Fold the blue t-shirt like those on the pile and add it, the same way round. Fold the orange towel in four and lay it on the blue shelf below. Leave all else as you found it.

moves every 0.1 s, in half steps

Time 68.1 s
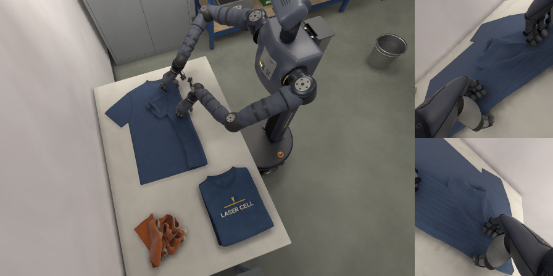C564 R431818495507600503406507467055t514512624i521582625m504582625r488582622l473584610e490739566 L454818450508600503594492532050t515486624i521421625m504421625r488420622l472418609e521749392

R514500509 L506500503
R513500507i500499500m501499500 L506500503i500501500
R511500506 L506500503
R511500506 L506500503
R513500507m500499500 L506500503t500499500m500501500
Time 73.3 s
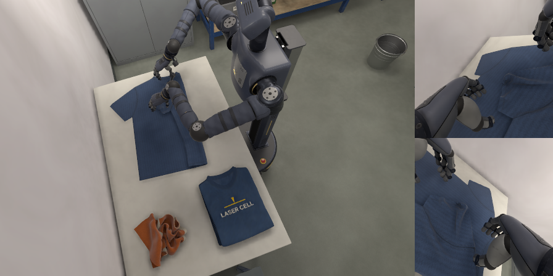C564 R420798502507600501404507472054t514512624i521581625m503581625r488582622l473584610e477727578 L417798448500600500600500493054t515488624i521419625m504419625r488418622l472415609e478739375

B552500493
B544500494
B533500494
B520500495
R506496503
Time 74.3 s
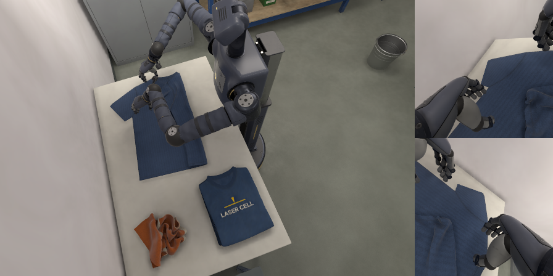C564 R400798499507600501404507475054t514512624i521581625m503581625r488582622l473584610e459727573 L396798445500600500600500491054t515488624i521419625m504419625r488418622l472415609e456739370

hold
hold
R500498492500498500500 L502498482500498500500l501501500
R498500483 L502500462500494500500
R498502477501496499500 L503500448500492500500
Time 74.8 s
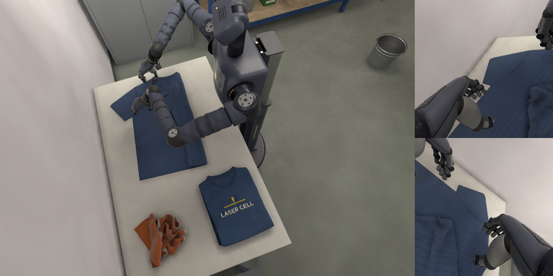C564 R400798498507600501404507474054t514512624i521581625m503581625r488582622l473584610e458727572 L397798441500600500600500493054t515488624i521419625m504419625r488418622l473416609e457739367

R498502474i500501500r500501500 L504500441500492500500t500499500r500501500l500501500
R499502473500496500500 L506498434500492500500i500501500m500501500
R499502473500496500500 L507498429500492500500m500501500l500501500e524490444
R499504470500494500500 L506500422500492500500t501495500i500503500r500501500e527488444
R499506467 L506500417500490500500t501500500i500501500r500501500l500501500e533492441
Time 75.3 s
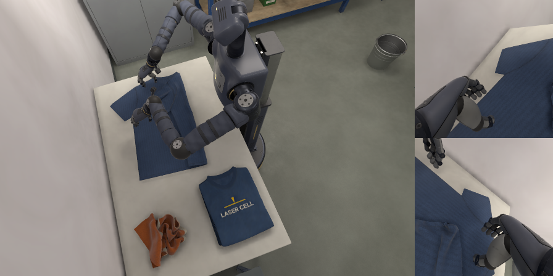C564 R400799490508600502405508470054t514512624i521582625m503581625r488582622l473584610e453730568 L398798423500600500600500501051t515486624i521420625m504419625r488419622l473417609e463737353

R502510468501496499500 L505500412500490500500t500496500i500503500m500502500e537496443
R505510470 L505498410500490500500t500501500i500499500m500501500e540492443
R506510472 L506498408500490500500i500499500e542488443
R509514469 L506500408500490500500i500499500
R512520469 L506502408500490500500
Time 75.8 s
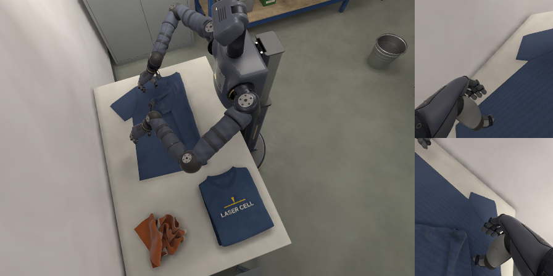C564 R401802482508600503406509468054t514512624i521582625m503581625r488582622l473584610e447734563 L400798398499600500599501511050t515485624i521421625m504420625r488420622l473418609e475735337

R511526471 L505506410500492500500
R509530472 L504510411500492500500e543494461
R508532476 L504512414500492500500e542494466
R506532483 L505514418500492500500e535492473
R505530487 L505518424500494500500e533498477
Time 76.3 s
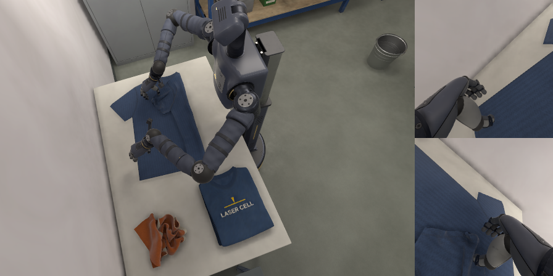C564 R403810475508600503406509468054t514512624i521582625m503581625r488582621l473584610e443739557 L401801374500600500598500519050t515486624i521421625m504420625r488420622l473418609e487734327

R503528492 L502518429499494499500
R502526496 L502518435500494500500
R501524499 L503516445500496500500
R501520499 L502512456
L501506475500498500500
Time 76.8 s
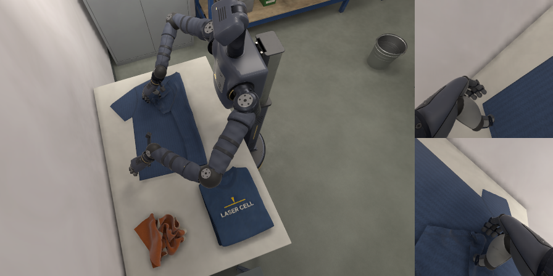C564 R404817473508600503406509468054t514512624i521582625m503581625r488582622l473584610e442742555 L402805357500600500597500522050t515486624i521421625m504420625r488420622l473418609e493735323

hold
R499500501
hold
R500500500 L501500501
hold
Rt501503500i500499500m501499500r500494500l500494500
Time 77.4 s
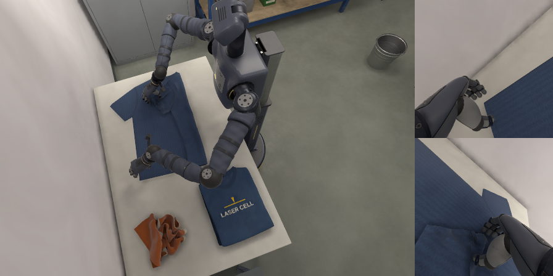C564 R404818473508600503406509468054t514512624i521582625m503581625r488582622l473584610e442743555 L402805356500600500597500523050t515486624i521421625m504420625r488420622l473418609e494735323

Rt501510499i500495500m501497500
Rt501504500i500498500m500499500r500495500
Rt500510499i500494500m500496500r500496500l500497499
Rt499500500i500499500m500499500l500497500
Rt500506499i500495499m500497499r500497500l500497500
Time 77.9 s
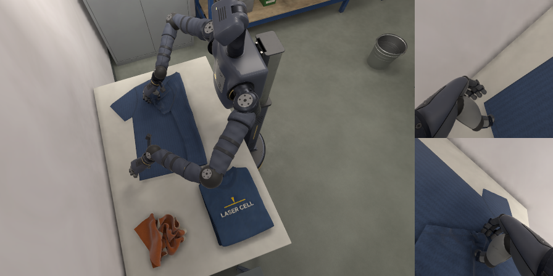C564 R404818473508600503406509468040t515522624i521576625m504578625r488574622l473576609e442743555 L402805356500600500597500523050t515486624i521421625m504420625r488420622l473418609e494735323

Rt500498501i500499500m500499500
Rt500506500i500496500m500498500r500498500l500498500
Rt501513497i500493499m500496499r500498500l500498500
Rt501517496i500491498m500495499r500497500l500497500
Rt501517495i500490498m500493499r500496500l500497500
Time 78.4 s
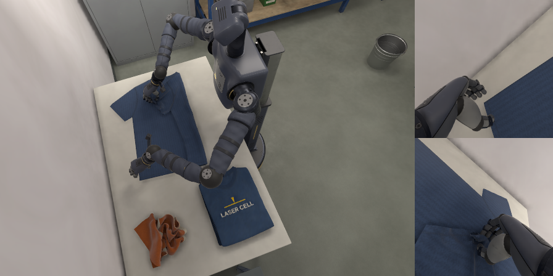C564 R404818473508600503406509468018t516536621i521567624m504572624r488570622l473572609e442743555 L402805356500600500597500523050t515486624i521421625m504420625r488420622l473418609e494735323

Rt501509498i500494499r500496500l500497500
Rt501509497i500493499m500494499r500496500l500496500
Rt500504499m500496500r500496500l500495500
Rt500507498i500494499m500495500r500496500
Rt500505499r500497500l500497500
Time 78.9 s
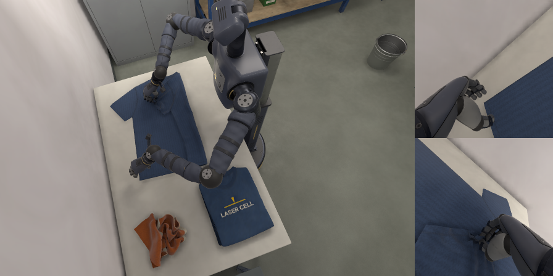C564 R404818473508600503406509468001t516545619i521560623m504564624r488564622l473566609e442743555 L402805356500600500597500523050t515486624i521421625m504420625r488420622l473418609e494735323

Rt501511496i499491498m500495499r500497500l500497500
Rm500496499r500497500l500496500
Rt502517491i499487495m500494498r500497500
Rt503517492i500486495m500495499r500497500l500497500
Rt503519490i500484494m500494498
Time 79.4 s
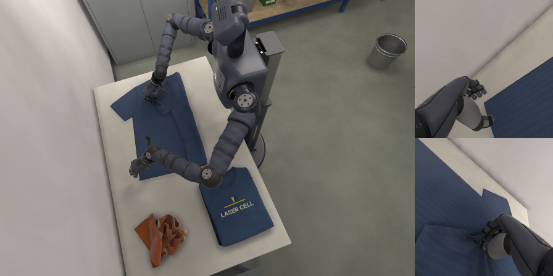C564 R404818473508600503406509468000t516548619i521560624m504559623r488559622l472561609e442743555 L402805356500600500597500523050t515486624i521421625m504420625r488420622l473418609e494735323

Rt504519490i499483494r500498500l500498500
Rt503520489i499482493m501494498r500498500l500498500
Rt504520489i499481493r500498500l500498500
Rt504521489m501493498r500498500l500498500
Rt504521488r500498500
Ri498480492m500492497r500498500l500498500
Rt504522488r500498500
hold
Rt504523487i498479491l500499500
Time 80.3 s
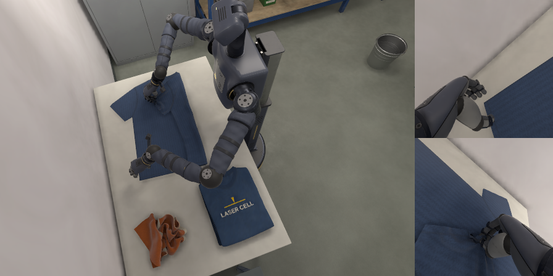C564 R404818473508600503406509468000t515549620i521560625m504558624r488554622l472556609e442743555 L402805356500600500597500523050t515486624i521421625m504420625r488420622l473418609e494735323

Rm500492497r500499500
hold
hold
R501488501500500497500m501492497
R504476502503500494500
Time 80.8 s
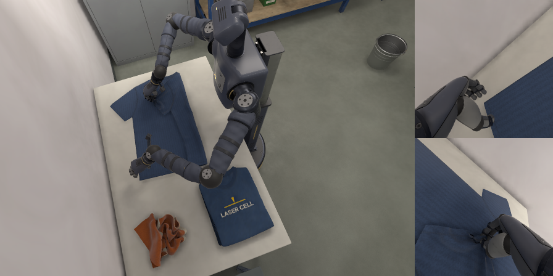C564 R404816474510599503406510468000t514549620i519560625m503558624r488553622l472556609e442742555 L402805356500600500597500523050t515486624i521421625m504420625r488420622l473418609e494735323

R504468502503500492500
R507464502502498490500
R508462503503498489500
R510460504505500487500
R513458505505500487500e492472500
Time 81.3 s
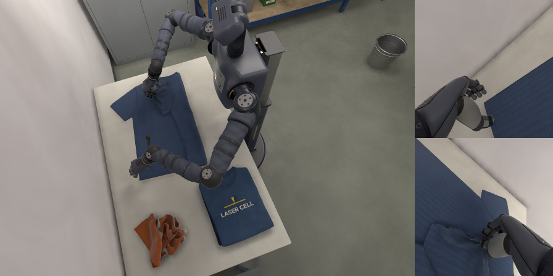C564 R407806475520598506407521468000t514549620i519560625m503558624r488553622l472556609e441737556 L402805356500600500597500523050t515486624i521421625m504420625r488420622l473418609e494735323

R515458505506500486500
R517460506507500485500
R517460506506500483500
R520460509505500482500
R524458510506500480500
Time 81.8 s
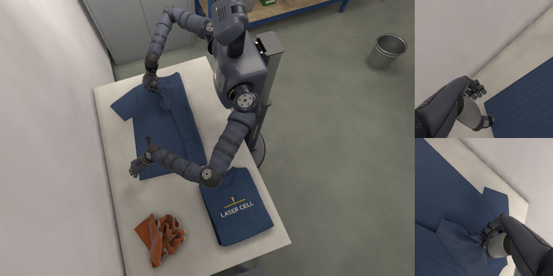C564 R412794477534593512412536470000t514549620i519560625m503558624r488553622l472556609e440731556 L402805356500600500597500523050t515486624i521421625m504420625r488420622l473418609e494735323

R528458512508500479500
R532458514508500479500
R536460515508500479500
R539464515508498476500
R541470517508500476500
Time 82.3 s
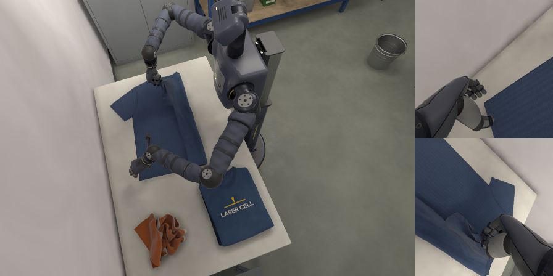C564 R423783481552583518421555472000t514549620i519560625m503558624r488553622l472556609e440727557 L402805356500600500597500523050t515486624i521421625m504420625r488420622l473418609e494735323

R542476518508500479500
R543484517508500482500
R543490517508500482500
R545496518506500483500
R548502518505500485500
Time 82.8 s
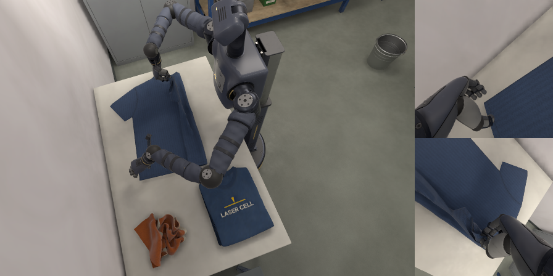C564 R435780486566572523432569477000t514549620i519560625m503558624r488553622l472556609e441726559 L402805356500600500597500523050t515486624i521421625m504420625r488420622l473418609e494735323

R549502520505500485500
R549502520505500485500
R549502517505500487500e512494513
R549502517504500490500
R546500517504500490500
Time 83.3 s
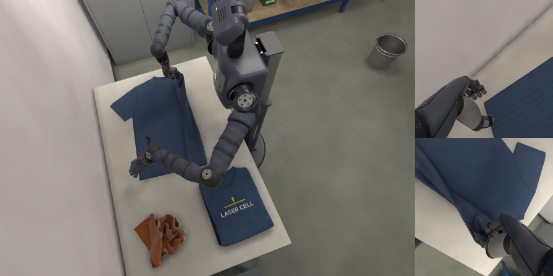C564 R449780491574563525440578480000t514549620i519560625m503558624r488553622l472556609e445726563 L402805356500600500597500523050t515486624i521421625m504420625r488420622l473418609e494735323

R545502518502500490500
R542502515502500490500
R541500514503500492500
R534500512503500494500
R529500511502500496500
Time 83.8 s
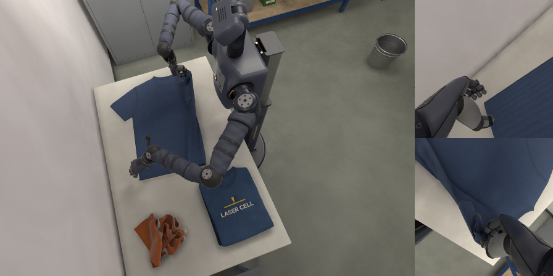C564 R460780495578557527446582482000t514549620i519560625m503558624r488553622l472556609e450726567 L402805356500600500597500523050t515486624i521421625m504420625r488420622l473418609e494735323

R517500506
hold
R500500500
hold
hold
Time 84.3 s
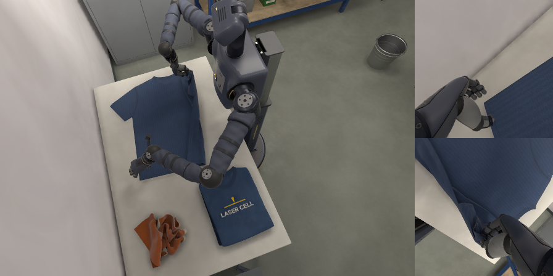C564 R462780496578556527447583482000t514549620i519560625m503558624r488553622l472556609e451726567 L402805356500600500597500523050t515486624i521421625m504420625r488420622l473418609e494735323

hold
hold
hold
hold
hold
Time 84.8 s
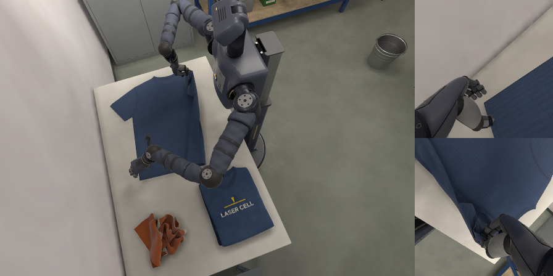C564 R462780496578556527447583482000t514549620i519560625m503558624r488553622l472556609e451726567 L402805356500600500597500523050t515486624i521421625m504420625r488420622l473418609e494735323

hold
R499512499
R496526498
R492532497501498499500
R490534496
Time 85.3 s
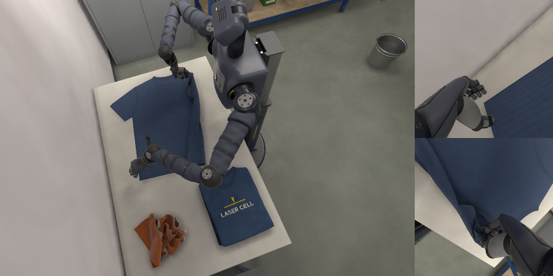C564 R460785495578556528447583482000t514549620i519560625m503558624r488553622l472556609e450728566 L402805356500600500597500523050t515486624i521421625m504420625r488420622l473418609e494735323

R487532495
R485528495
R482524492499500501500
R476520492498500504500
R469518491497500506500
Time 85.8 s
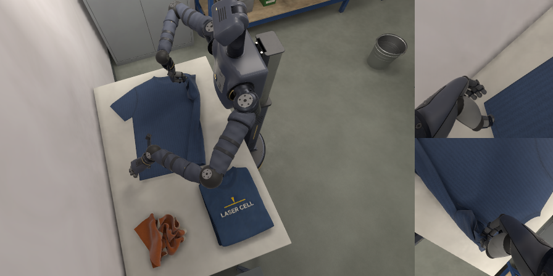C564 R455793494577557527446582481000t514549620i519560625m503558624r488553622l472556609e447731564 L402805356500600500597500523050t515486624i521421625m504420625r488420622l473418609e494735323

R465516489497500508500
R462514489497500508500
R461514488497500511500e489498491
R459514486495500513500e489496491
R458514488495500513500
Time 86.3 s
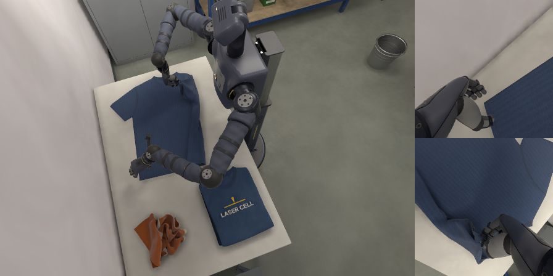C564 R444797490572565525439576478000t514549620i519560625m503558624r488553622l472556609e444731561 L402805356500600500597500523050t515486624i521421625m504420625r488420622l473418609e494735323

R462516489497500511500
R465516489497500511500
R465516489495500513500l500499500
R465518489495500513500
R466518491495500513500
